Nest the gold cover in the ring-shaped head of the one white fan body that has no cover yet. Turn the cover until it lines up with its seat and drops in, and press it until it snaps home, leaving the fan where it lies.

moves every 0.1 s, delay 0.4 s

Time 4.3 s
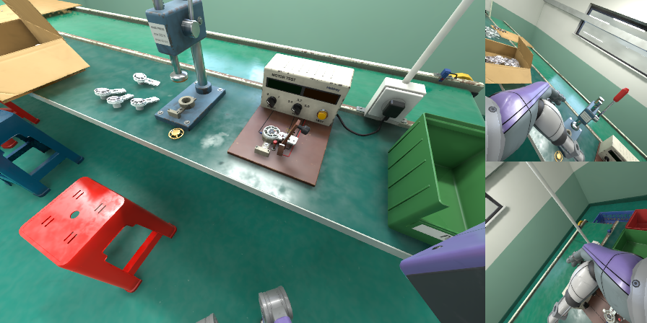C554 R534485334463540584591535523096t515488623i521606624m504606625r487607622e594466259 L418507318580544540548494412096t515512623i521394624m504394625r487393622e391551241

hold
Lm500502500
Li498500500m500519499r500511501
Li496500500m500544485r500542494
Li495500500m502554462r502563467
Lm502539457r503549448
Li498500500m502516470r502521457
Lr501502478
Lm500501494r500500492
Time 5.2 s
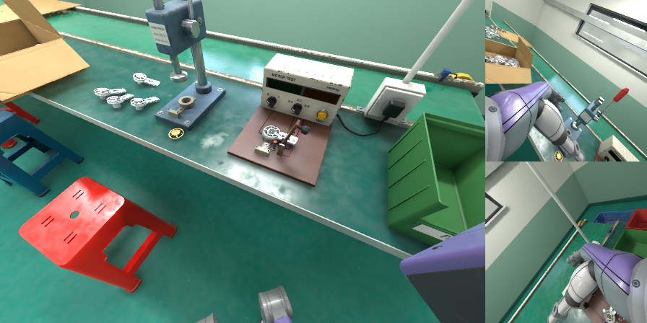C554 R534485334463540584591535523096t515488623i521606624m504606625r487607622e594466259 L418507318580544540548494412085t515512623i518395624m504429616r487425619e391551241

Li500501500m500500496
L504506501499498501500t500494501i500506501m500500497
L510515504497494503500t500489501i500511501
L517526507495489505500t500488501i500514498
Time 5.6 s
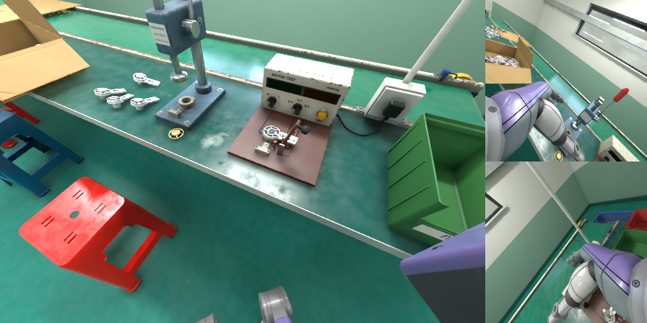C554 R534485334463540584591535523096t515488623i521606624m504606625r487607622e594466259 L418507318580544540548494412072t515512623i515395624m506456578r490460568e391551241

L521532508494486507500t500489499i500514492
L524537509493485508500t500489493i500513485
L525539510492485508500t500488485i499504493
L526540510492484508500t500492486i500503493
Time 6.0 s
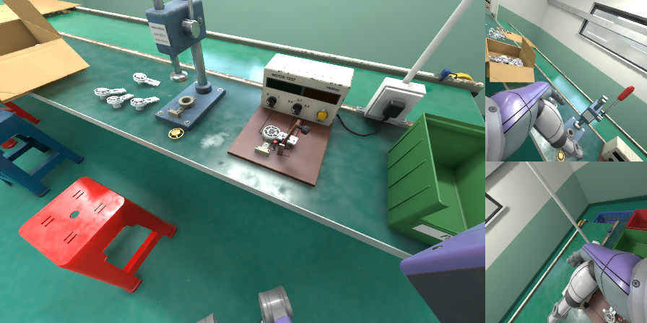C554 R534485334463540584591535523096t515488623i521606624m504606625r487607622e594466259 L420511319576547544553493415059t515504624i515404625m506456575r490460566e391552240

L526538510492484508500t500491499i501509496m500500499r500500499
L527539511492484508500t499501501i500501497m500501500r500499500
L526539511492484508500t500501497m500501500
L525539511492484508500t500502495m500500501
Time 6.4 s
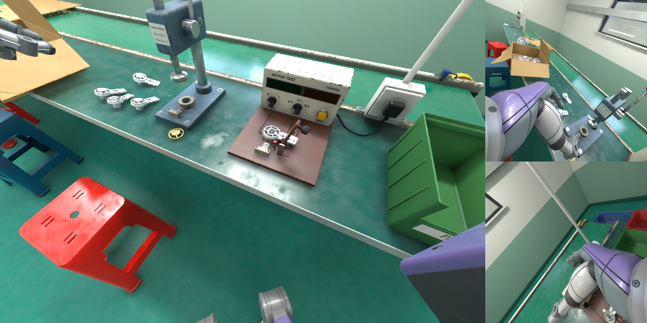C554 R534485334463540584591535523096t515488623i521606624m504606625r487607622e594466259 L429527323560560553571491430036t516488614i515418613m506456574r490460566e392556240

L525539511492484508500i500499500m500499500
L526539512492484508500r500501500e527503528
L526537512493486508500e513479527
L523537511493487507500e504463525
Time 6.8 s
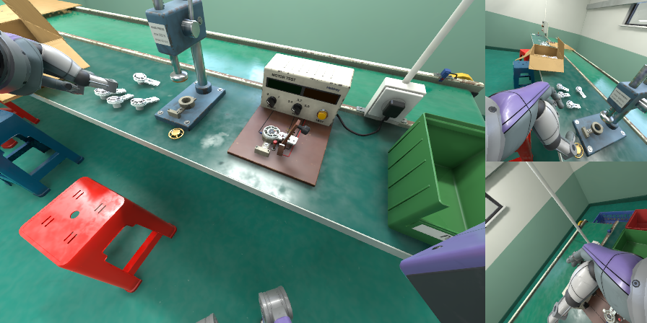C554 R534485334463540584591535523096t515488623i521606624m504606625r487607622e594466259 L440544328539572557586494449032t515486611i515421610m506457574r490459566e399559249

L517538511494488506500e507468522
L513538511496491504500e513488516
L509537512497495502500e513504509
L505533511e509510503
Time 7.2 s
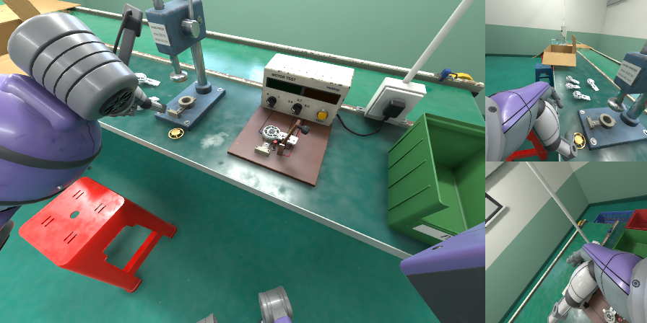C554 R534485334463540584591535523096t515488623i521606624m504606625r487607622e594466259 L450560333518581556595500469033t515486609i515420610m506456574r490460566e409558261

L502528509
L501518506500500500500
L501510503
L500504501
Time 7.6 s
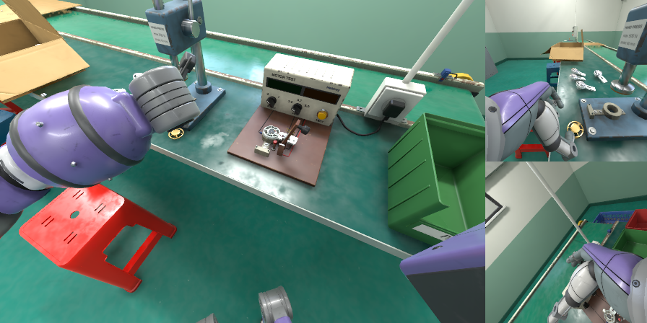C554 R534485334463540584591535523096t515488623i521606624m504606625r487607622e594466259 L454576337508585553598503480033t515486609i515420610m506456574r490460566e413550268

hold
hold
hold
L499504503
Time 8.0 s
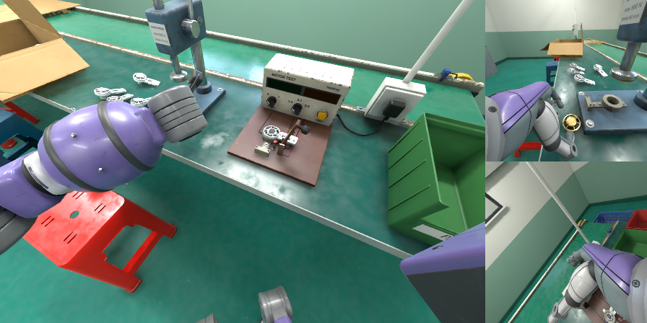C554 R534485334463540584591535523096t515488623i521606624m504606625r487607622e594466259 L454582340508585553598503480033t515486609i515420610m506456574r490460566e415554268

L497509506
L496513508
L496514509
L497514509
L497513508
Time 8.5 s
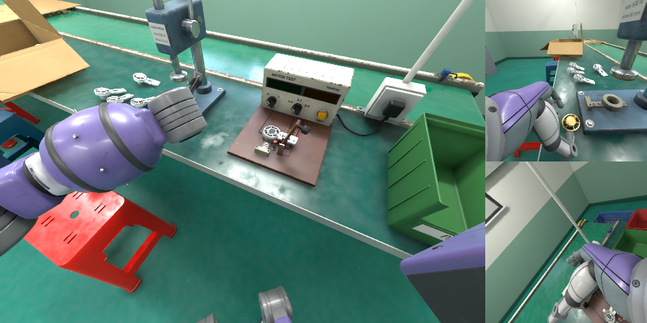C554 R534485334463540584591535523096t515488623i521606624m504606625r487607622e594466259 L454584341508585553598503480033t515486609i515420610m506456574r490460566e415554268

L498510505e500501499
L499508502
L500507500
L500508500
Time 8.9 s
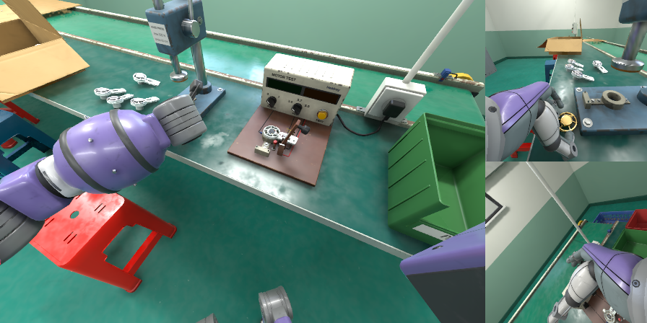C554 R534485334463540584591535523096t515488623i521606624m504606625r487607622e594466259 L452589344508585552598503480033t515486609i515420610m506456574r490460566e416556267

hold
Lt500495499i501505498
hold
L499506500
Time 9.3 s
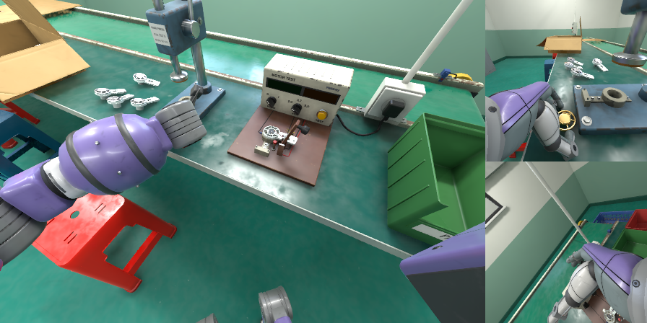C554 R534485334463540584591535523096t515488623i521606624m504606625r487607622e594466260 L452592345508584553598503480032t517485608i515420610m506456574r490460566e416557267

Lt499495500i501505500
Lt498495500i500505500
Lt498496500i500502500
Lt498498499i500501499m500500499r500500499
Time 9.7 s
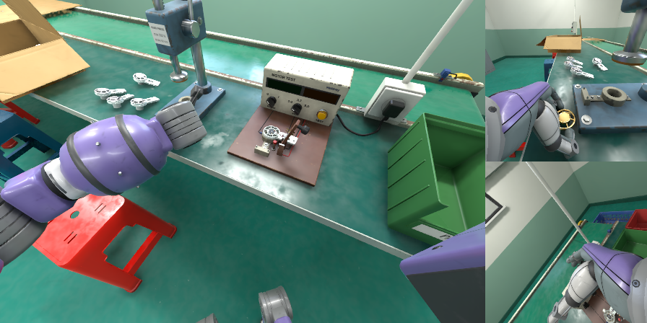C554 R534485334463540584591535523096t515488623i521606624m504606625r487607622e594466260 L452592345508584553598503480028t518483607i516424608m506456574r490460566e416557267

Lt498496499i501503498m500500497r500500497
L498502500
L498499500m500500497r500500497
L499494500i500504500m500500497r500500497
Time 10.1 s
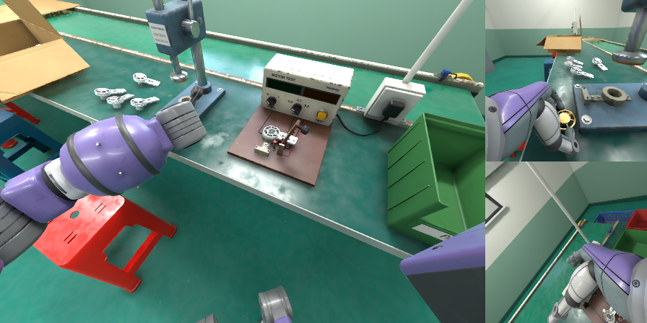C554 R534485334463540584591535523096t515488623i521606624m504606625r487607622e594466260 L452592345508584553598503480026t519482607i517427608m506456574r490460566e416558267

L500489500t499497500m500500497
L501484500t500498500i500503500m500500497r500499497
L500483500t500499500
L500486500r500499499e498491503
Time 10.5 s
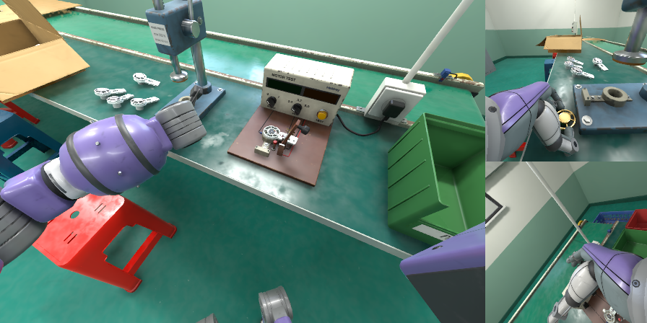C554 R534485334463540584591535523096t515488623i521606624m504606625r487607622e594466259 L452592345508585552598503480024t517481606i517427607m506456571r490460562e416557267

Lr500499501
Lm500500501
hold
hold
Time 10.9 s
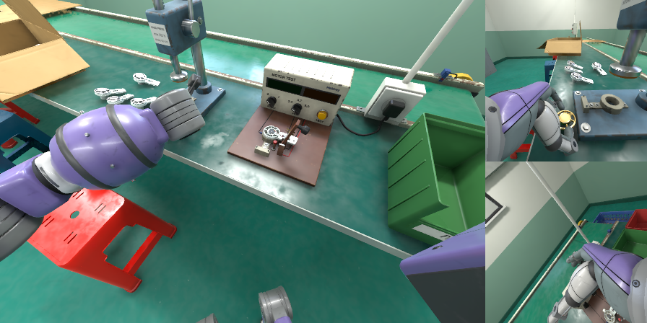C554 R534485334463540584591535523096t515488623i521606624m504606625r487607622e594466259 L452586345508585553598503480024t517480607i517427608m506456567r490459559e416555268

L504498500500505500500
L508496500500510500500
L512495499500514500500
L514494499500517500500
L516493500500519500500
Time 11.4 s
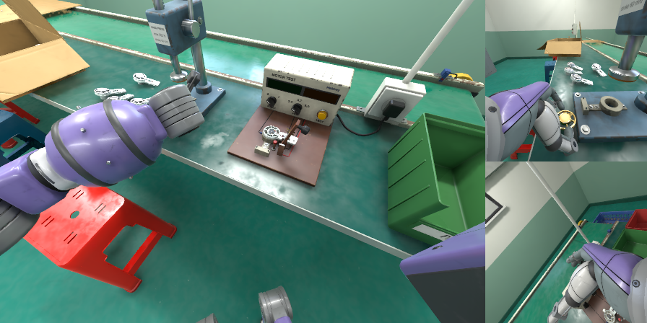C554 R534485334463540584591535523096t515488623i521606624m504606625r487607622e594466259 L452585345508585553598503480024t517480607i517427608m506456568r490458560e416554268

L516493500500519500500e489492495
L517494500500519500500e490491496
L517494500500520500500
L517493500500520500500
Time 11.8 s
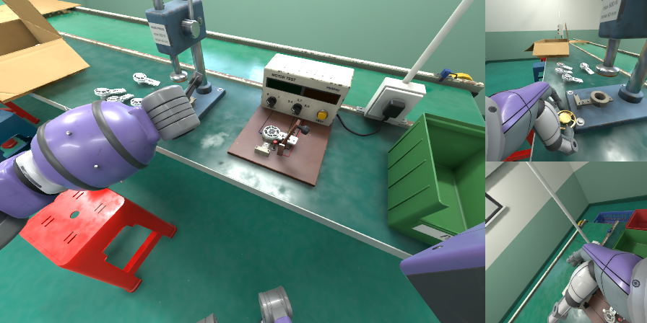C554 R534485334463540584591535523096t515488623i521606624m504606625r487607622e594466259 L457583345517585550593503463024t517480607i517427608m506456568r490458560e413553267

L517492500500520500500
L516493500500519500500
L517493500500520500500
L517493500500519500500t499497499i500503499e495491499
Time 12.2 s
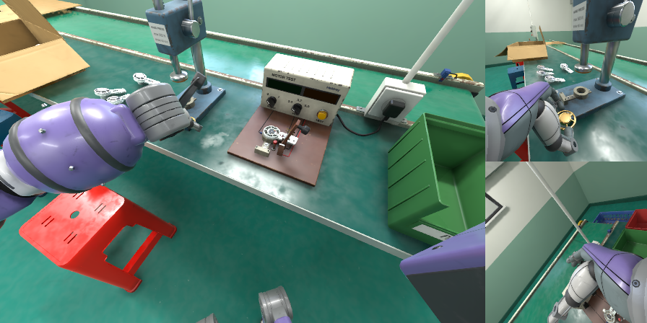C554 R534485334463540584591535523096t515488623i521606624m504606625r487607622e594466259 L464580345530585544579504439024t517480607i517427608m506456568r490458560e409550265

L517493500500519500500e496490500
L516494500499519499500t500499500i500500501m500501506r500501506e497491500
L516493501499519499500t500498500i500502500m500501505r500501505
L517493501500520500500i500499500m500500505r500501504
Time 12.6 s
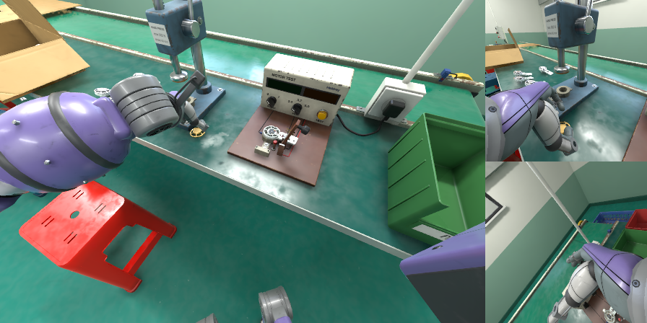C554 R534485334463540584591535523096t515488623i521606624m504606625r487607622e594466259 L472578344540585533559504419022t517480607i517429607m506456568r490458560e406548263

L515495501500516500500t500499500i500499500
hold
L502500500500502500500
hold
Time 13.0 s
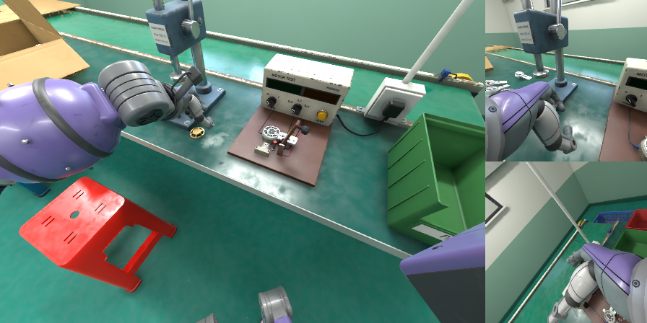C554 R534485334463540584591535523096t515488623i521606624m504606625r487607622e594466259 L479575344548585520534503406019t517477606i517431608m506457573r490459565e405544264

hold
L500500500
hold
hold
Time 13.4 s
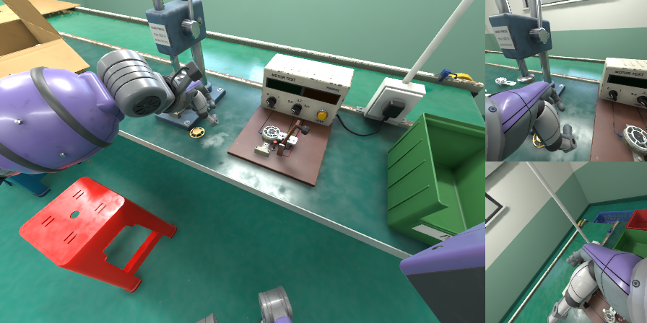C554 R534485334463540584591535523096t515488623i521606624m504606625r487607622e594466259 L483573344550585513520503402018t517476606i517430608m506456575r490460566e406543265

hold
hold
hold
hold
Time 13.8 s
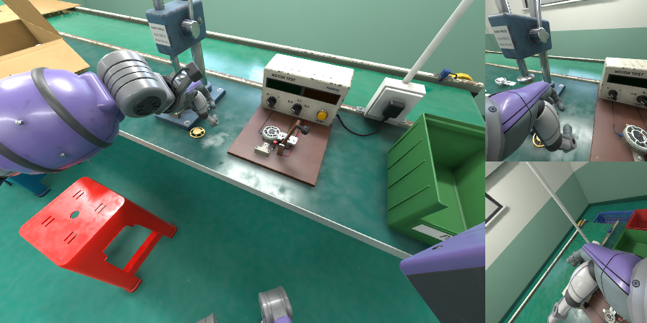C554 R534485334463540584591535523096t515488623i521606624m504606625r487607622e594466259 L483574344550585513520503402018t517476606i517430608m506456575r490460566e406543265

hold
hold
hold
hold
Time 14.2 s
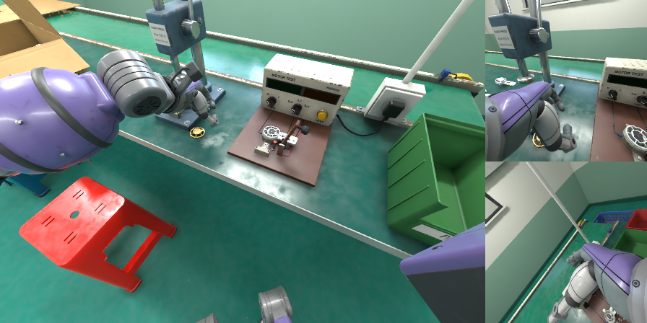C554 R534485334463540584591535523096t515488623i521606624m504606625r487607622e594466259 L483574344550585513520503402018t517476606i517430608m506456575r490460566e406543265

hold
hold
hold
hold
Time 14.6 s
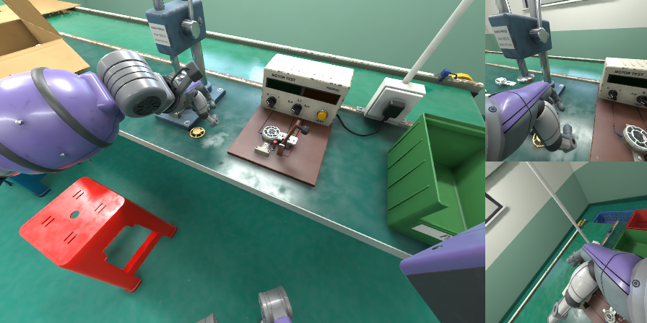C554 R534485334463540584591535523096t515488623i521606624m504606625r487607622e594466259 L483574344550585513520503402018t517476606i517430608m506456575r490460566e406543265

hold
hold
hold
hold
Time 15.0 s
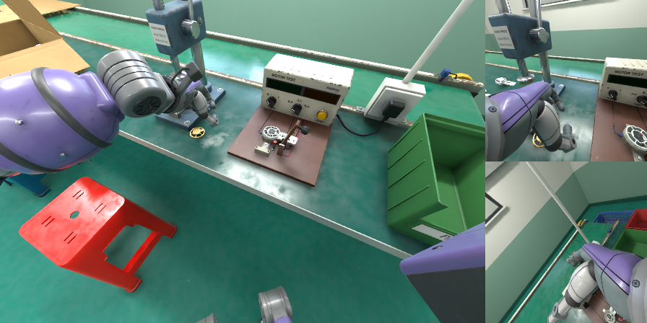C554 R534485334463540584591535523096t515488623i521606624m504606625r487607622e594466259 L483574344550585513520503402018t517476606i517430608m506456575r490460566e406543265

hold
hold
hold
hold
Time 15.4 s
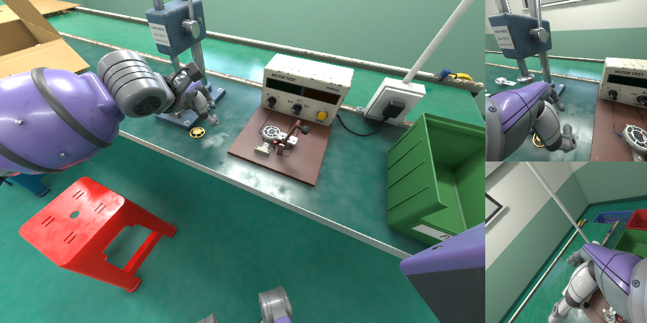C554 R534485334463540584591535523096t515488623i521606624m504606625r487607622e594466259 L483574344550585513520503402018t517476606i517430608m506456575r490460566e406543265

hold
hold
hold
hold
